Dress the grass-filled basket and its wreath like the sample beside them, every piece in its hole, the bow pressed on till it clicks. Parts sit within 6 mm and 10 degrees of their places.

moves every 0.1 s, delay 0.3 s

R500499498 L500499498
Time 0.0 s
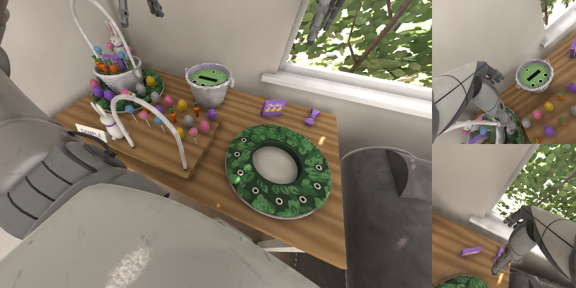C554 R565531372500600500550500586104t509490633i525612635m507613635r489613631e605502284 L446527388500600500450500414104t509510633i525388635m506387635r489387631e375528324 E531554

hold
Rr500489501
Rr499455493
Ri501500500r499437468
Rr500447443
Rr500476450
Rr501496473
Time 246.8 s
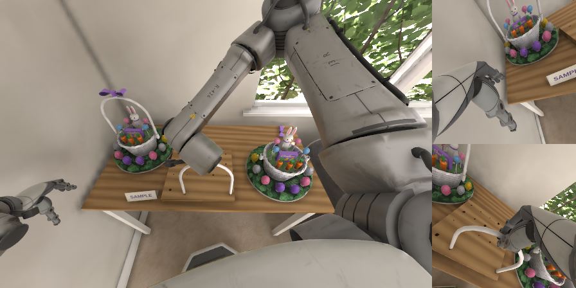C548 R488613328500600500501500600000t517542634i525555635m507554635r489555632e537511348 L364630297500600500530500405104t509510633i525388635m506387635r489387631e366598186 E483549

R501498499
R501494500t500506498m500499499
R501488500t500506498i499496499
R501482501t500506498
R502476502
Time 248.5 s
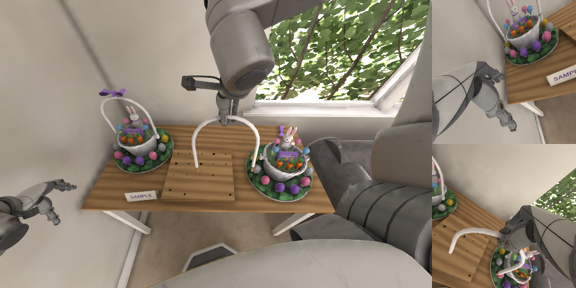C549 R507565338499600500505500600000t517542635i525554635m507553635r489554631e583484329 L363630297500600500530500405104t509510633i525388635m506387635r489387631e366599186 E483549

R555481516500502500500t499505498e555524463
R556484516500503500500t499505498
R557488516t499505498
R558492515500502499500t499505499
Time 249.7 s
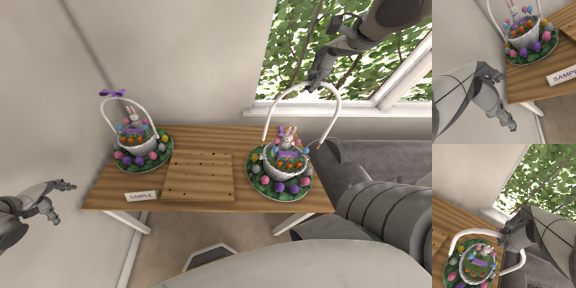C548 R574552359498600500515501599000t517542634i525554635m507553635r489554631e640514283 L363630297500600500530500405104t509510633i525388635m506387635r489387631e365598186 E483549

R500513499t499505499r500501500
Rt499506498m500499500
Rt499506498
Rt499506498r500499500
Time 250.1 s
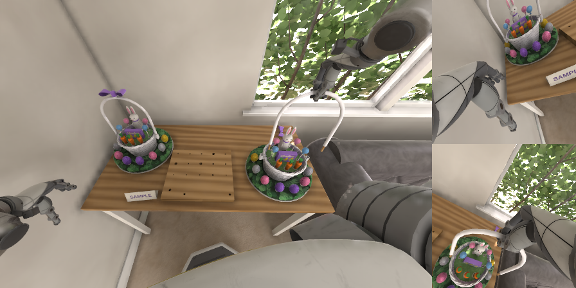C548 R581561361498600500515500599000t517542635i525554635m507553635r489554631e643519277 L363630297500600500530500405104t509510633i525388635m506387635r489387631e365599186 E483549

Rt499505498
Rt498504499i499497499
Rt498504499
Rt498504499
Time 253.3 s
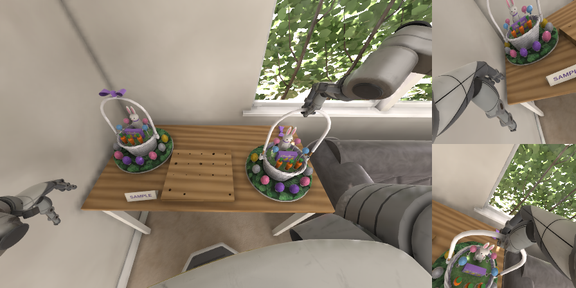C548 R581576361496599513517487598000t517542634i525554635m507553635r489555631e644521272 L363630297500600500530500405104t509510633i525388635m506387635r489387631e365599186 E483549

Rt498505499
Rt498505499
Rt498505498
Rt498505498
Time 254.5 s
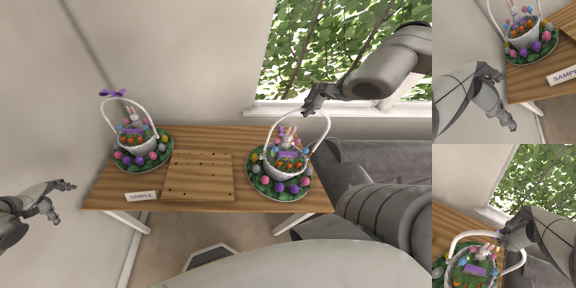C548 R581577361496599513517487598000t517542635i525554635m507553635r489555631e644521272 L363630297500600500530500405104t509510633i525388635m506387635r489387631e365599186 E483549

R500503498t498504499
R500504498t498505499e500503502
R500504499t498505498
R500505499t498505498
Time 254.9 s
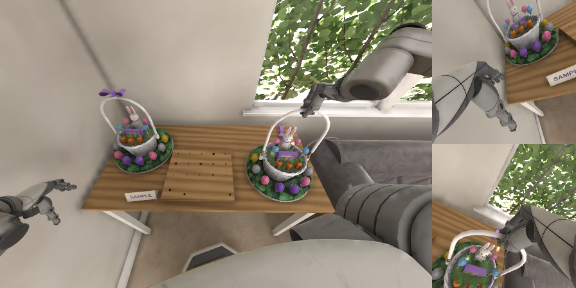C548 R581578362497599513518488598000t517542635i525554635m507553635r489555631e644521273 L363630297500600500530500405104t509510633i525388635m506387635r489387631e365599186 E483549

R500505499t498505498
R500503498t498505499
Rt498505499
Rt498505499
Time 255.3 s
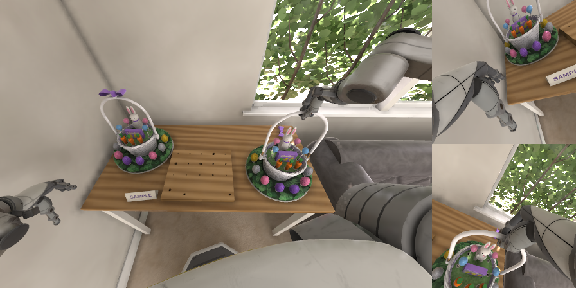C548 R581580362496599513518488598000t517542634i525554635m507553635r489555631e644521273 L363630297500600500530500405104t509510633i525388635m506387635r489387631e365599186 E483549

Rt498505498
Rt498505498
Rt498505498
Rt498505499
Rt498505499
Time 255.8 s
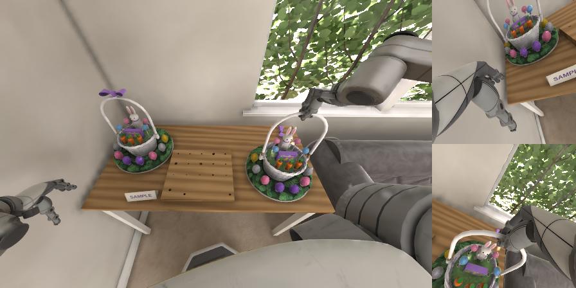C548 R581581362497599513518487598000t517542635i525554635m507553635r489555631e644521273 L363630297500600500530500405104t509510633i525388635m506387635r489387631e365599186 E483549

Rt498505499
Rt498505498
R500501498t498505498
R500505496501500500500t498505498
R500507495502500500500t498505499
R501508494503500501500t498505499
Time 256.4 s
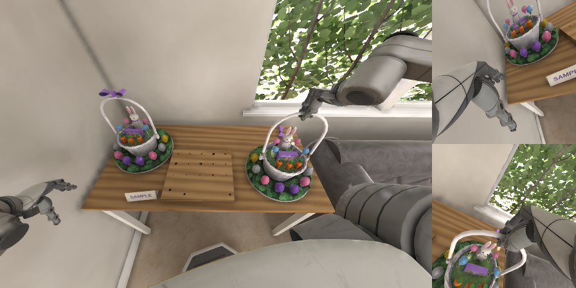C548 R581581362497599513518487598000t517542635i525554635m507553635r489555631e644521273 L363630297500600500530500405104t509510633i525388635m506387635r489387631e365599186 E483549

R501508494503500501500t498505499
R501508494t498505498
R500505496501500500500t498505498
R499502498501500500500t498505498
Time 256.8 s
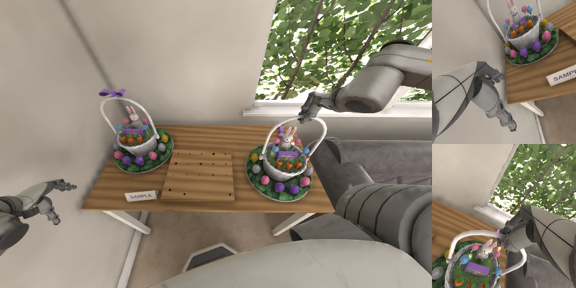C548 R581584360496599516518485597000t517542635i525554635m507553635r489555631e644522272 L363630297500600500530500405104t509510633i525388635m506387635r489387631e365599186 E483549

R500500499t498505499
Rt498505499
Rt498505499
Rt498505498
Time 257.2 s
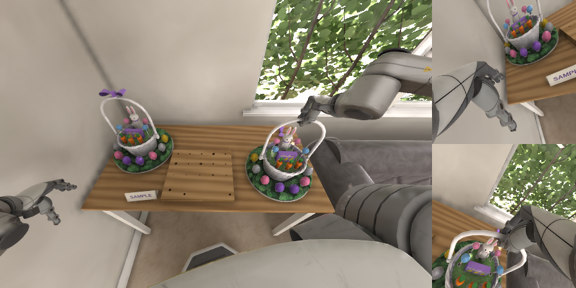C548 R581586359496598518518483597000t517542634i525554635m507553635r489555631e645522271 L363630297500600500530500405104t509510633i525388635m506387635r489387631e365599186 E483549

Rt498505498
Rt499502499i500498499
R500500499t500500501i500501500
Rt500499500m500501500r500501500
hold
Rt500499500i500501500m500502500r500502500
Rt500498500i500502500m500502500r500502500
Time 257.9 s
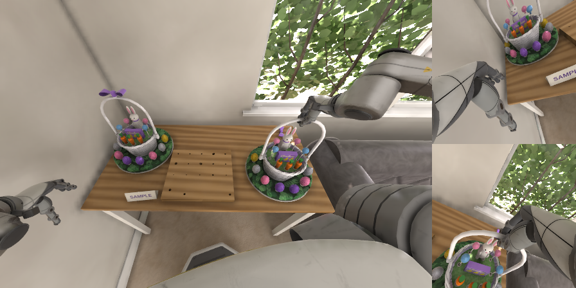C548 R581586359496598518518483597000t517541635i525554635m507552635r489555631e645522271 L363630297500600500530500405104t509510633i525388635m506387635r489387631e365599186 E483549

R500493498t499495500i500506500m500506500r500505500
R501482496t499493499i500509500m500511500r500509500
R501472495t499491499i500511500m500513500r500506500
R501467494t498490499i500512500m500513500r500510500e502506491
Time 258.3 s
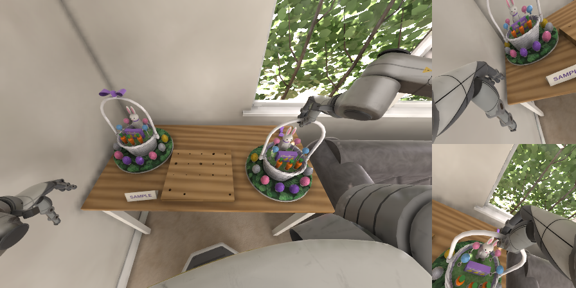C548 R581586359496598518518483597000t517540635i525556635m507554635r489557631e645522271 L363630297500600500530500405104t509510633i525388635m506387635r489387631e365599186 E483549

R501472495t498488499i500512500m500512500r500511500e501506495
R500485497t498489500i500511500m500511501r500514500
Rt498490500i500511500m500511500r500512500
Rt498491500i500511500m500510500r500512500
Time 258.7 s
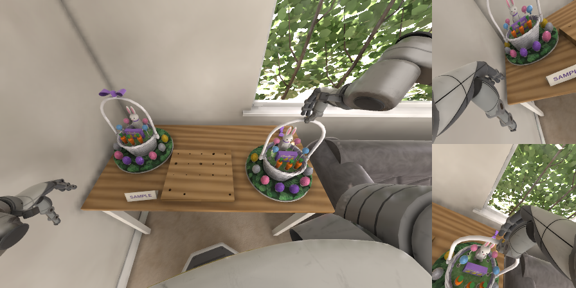C548 R581577358496598518518483597021t515531634i525568635m507568635r489566631e645524267 L363630297500600500530500405104t509510633i525388635m506387635r489387631e365599186 E483549

Rt498490500i500511500m500511500r500511500
Rt498489500i500511500m500511500r500511500
Rt499493500i500508500r500508500
hold
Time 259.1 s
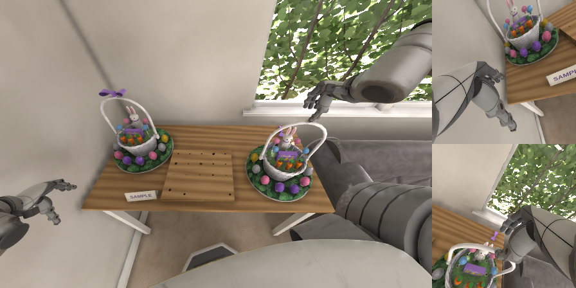C548 R581573357496598518518483597049t513517634i525582635m507582635r489583631e645525267 L363630297500600500530500405104t509510633i525388635m506387635r489387631e365599187 E483549

Rt500501500
Rt500500501i500501500
Rt499496501i500506501m500504501r500493499
Rt498489500i500509501m500510501r499470489
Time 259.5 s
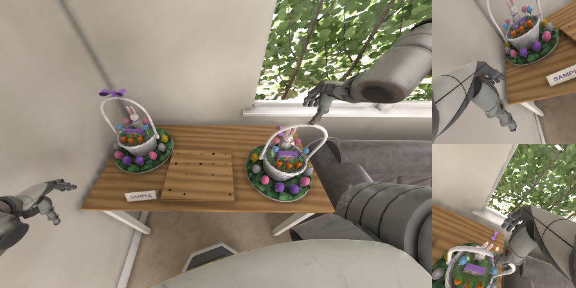C548 R581573357496598518518483597070t512508634i525593635m507593635r489594631e645525267 L363630297500600500530500405104t509510633i525388635m506387635r489387631e365599187 E483549

Rt498485499i500515500m500515500r500452464
Rt498487498i500509499m500515499r501460447
Ri500508498r502481458
hold
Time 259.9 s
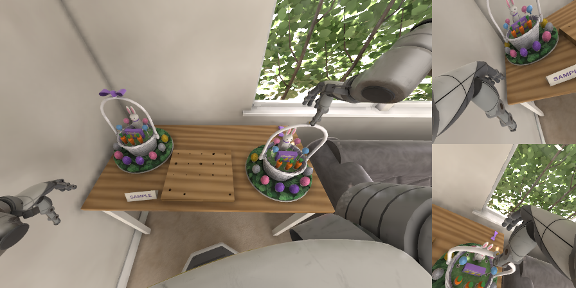C548 R581573357496598518518483597084t510501635i525602636m507600636r488573625e645525267 L363630297500600500530500405104t509510633i525388635m506387635r489387631e365599187 E483549

Rm500501500r500499493
Rt500499500r500501495
R501499500495501499500t500501501i501503499m500498500
R500499502485501497500t500502501
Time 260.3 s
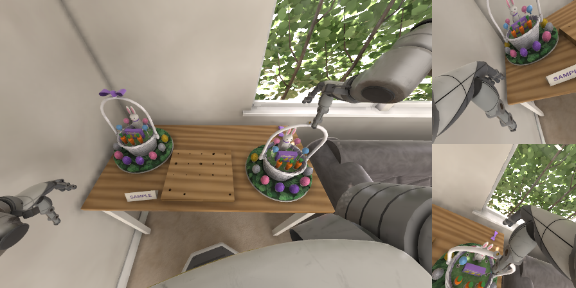C548 R581573357496598518518483597103t509490633i525608636m507612635r489543576e645525267 L363630297500600500530500405104t509510633i525388635m506387635r489387631e365599187 E483549

R499499502483501496500
R499499502490500497500
Ri500504499
R501498497500500500500
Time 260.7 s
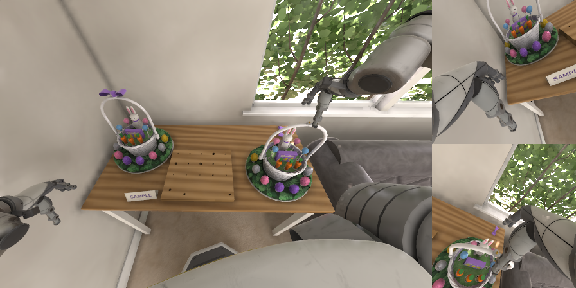C548 R581573358498600505519495598102t509491633i525607636m507611635r489544571e644522271 L363630297500600500530500405104t509510633i525388635m506387635r489387631e365599187 E483549

Ri500503499
B500497500
B500489499
B499477498
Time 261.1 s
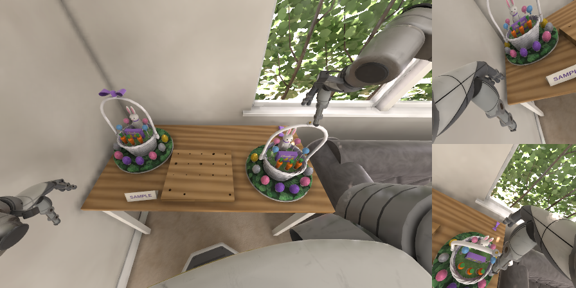C548 R581573357500600500519500598102t509492634i525611635m507611635r489544571e643519275 L363630297500600500530500405104t509510633i525388635m506387635r489387631e365599186 E483549

B499464497
B498452496
B498443495
B498437494
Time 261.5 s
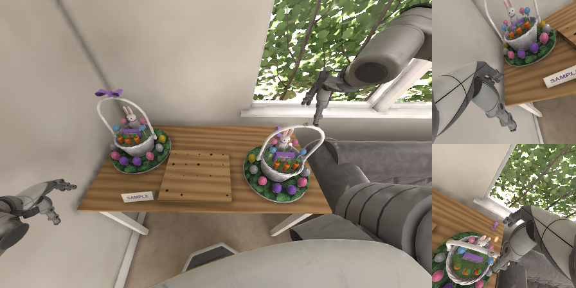C548 R582573357501600500519500598102t509492634i525611635m507611635r489544571e644519275 L364630297500600500530500405104t509510633i525388635m506387635r489387631e366599186 E483549

B498433494
B497432494
B497433494
B498438494
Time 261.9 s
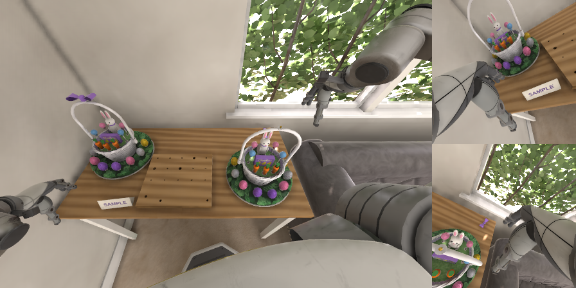C548 R581573357500600500519500598102t509492634i525611635m507611635r489544571e640519275 L363630297500600500530500405104t509510633i525388635m506387635r489387631e362599185 E483549

B498444495
B499453496
B499463497
B499475497
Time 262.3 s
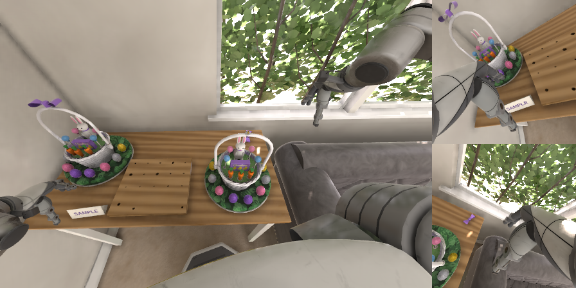C549 R581574357500600500519500598102t509492634i525611635m507611635r489544571e642519275 L363629297499600500530500405104t509510633i525388635m506387635r489387631e364599186 E483549

B499488499
hold
hold
hold
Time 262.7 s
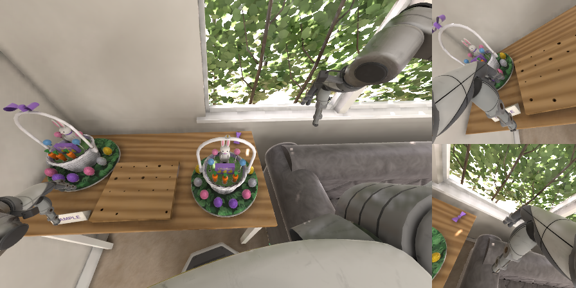C549 R580574357500600500518500598102t509492634i525611635m507611635r489544571e641519275 L362629297499600500530500405104t509510633i525388635m506387635r489387631e363598185 E483549

hold
hold
hold
hold
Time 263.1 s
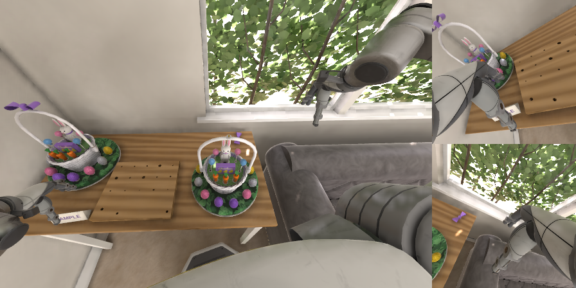C548 R581573357500600500519500598102t509492634i525611635m507611635r489544571e644519276 L363630297500600500530500405104t509510633i525388635m506387635r489387631e366599187 E483549

hold
R493508502500498500500t500501500i500499500m500498500
R486520505500495500500t501504500i500495500m500495500
R480532508501490500500t501507500i500492500m500492500
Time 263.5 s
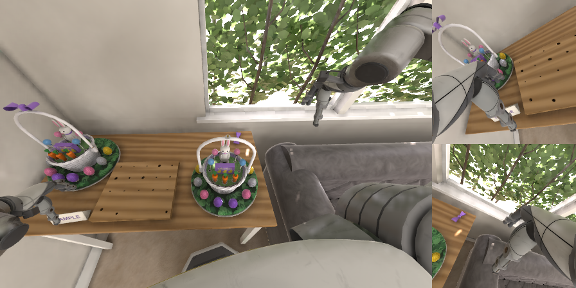C548 R581573357500600500519500598102t509492634i525611635m507611635r489544571e643519275 L363630297500600500530500405104t509510633i525388635m506387635r489387631e365599186 E483549

R477540510502485500500t501509500i500491500m500490501
R474547512504479500500t502510500i500490500m500489501
R471552513506474500500t502510500i500490500m500489500
R472551513508470500500t502511500i500489500m500489500
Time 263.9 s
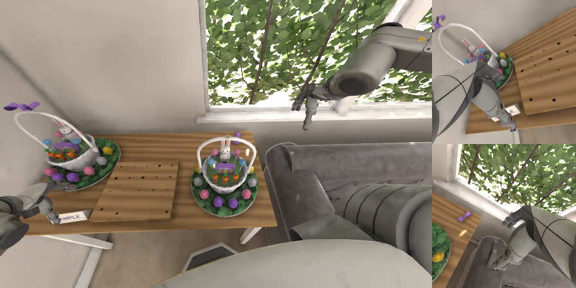C548 R575583360500600501509499600090t510498634i525604636m507604635r489544571e641517281 L363630297500600500530500405104t509510633i525388635m506387635r489387631e365599186 E483549

R473550513508468499500t502511500i500489500m500489500
R474548514507468499500t502510500i500490500m500494500e478501544
R473548515506468498500t501503500i500496500m500495500e472504551
R472548519504469497500t500502500i500496500m500496500e468511554
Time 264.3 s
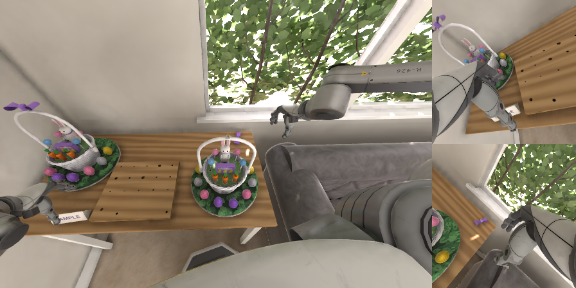C548 R564604366500600509472492595063t512511634i525590636m507590636r489544571e636514294 L363630297500600500530500405104t509510633i525388635m506387635r489387631e366599186 E483549

R470551522502471497500t500499500i500499500m500499500
R470551527499474497500t500505499i500496499m500498499r500500498
R471549531497477497500t500501500i500499500m500499500r500499500
R473544538495480497500m500499500r500500501
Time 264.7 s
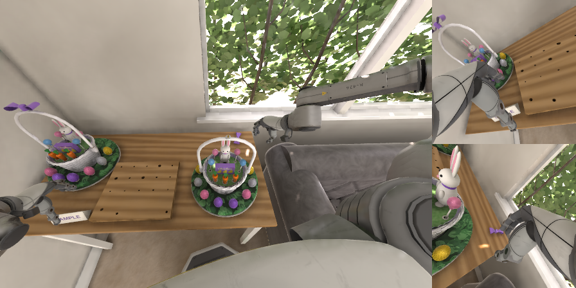C548 R552624374499599514433489573050t513517634i525583636m507583636r489544571e626516314 L363630297500600500530500405104t509510633i525388635m506387635r489387631e366598186 E483549

R475541542494482497500t500504500i500498500m500497500r500500499e407515553
R479535548494484498500t500501500i500501500m500499500r500501500
R483530551495485499500i500501500
R489523551497487499500m500501500r500500501
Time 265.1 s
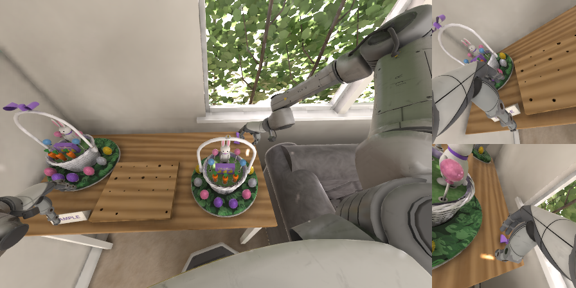C549 R540647390499600506411496546046t513519634i525581635m507582635r489543571e587522345 L363630297500600500530500405104t509510633i525388635m506387635r489387631e366598186 E483549

R494517548498490499500
R498512540500493500500
R501509529501496500500
R502505515
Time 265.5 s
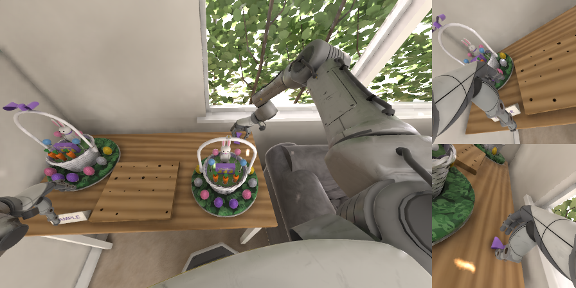C549 R534656408500600500404500529045t514520634i525582635m507581635r489544571e567535352 L363630296500600500530500405104t509510633i525388635m506387635r489387631e366598185 E483549

R502501505
hold
hold
hold
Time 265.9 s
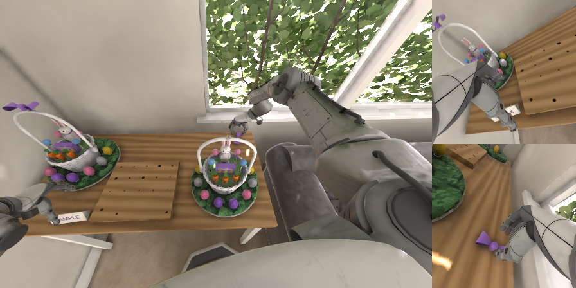C549 R534660418500600499403500524046t514520634i525582635m507581635r489544571e558551353 L363630296500600500530500405104t509510633i525388635m506387635r489387631e366598185 E483549

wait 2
R502499499
hold
R502499499
hold
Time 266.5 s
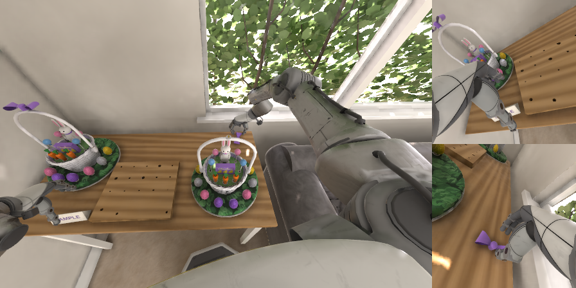C549 R534660418500600500403500525046t514520634i525582635m507581635r489544571e558551353 L363630296500600500530500405104t509510633i525388635m506387635r489387631e366598185 E483549

hold
hold
R501512497t500503500i500497500m500497500
R501524496t501507500i500493500m500493500
R501528497t502510500i500490500m500490500
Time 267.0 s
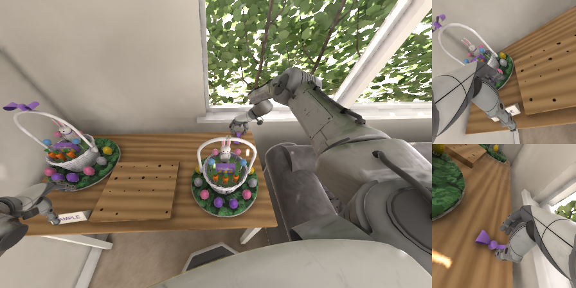C549 R534660418500600500403500525046t514520634i525582635m507581635r489544571e559551353 L363630296500600500530500405104t509510633i525388635m506387635r489387631e366598185 E483549

R500522499t502511500i500489500m500489500
R501513498t502510500i500489500m500489500
R500504498t501509501i500495500m500495500
Rt501507501i500494500m500495500
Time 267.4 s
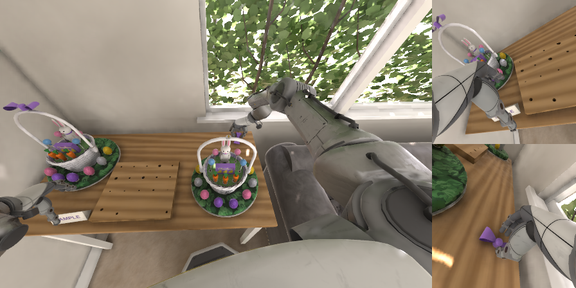C549 R534667418500600499403500525033t515526634i525575636m507575635r489544571e558560352 L363630296500600500530500405104t509510633i525388635m506387635r489387631e366598185 E483549

Rt500502499i500497499m500497499
Rt500509496i499493498m499493497r500500498
Rt501517493i498491496m499490495r500500497
Rt502520493i498491497r500500497
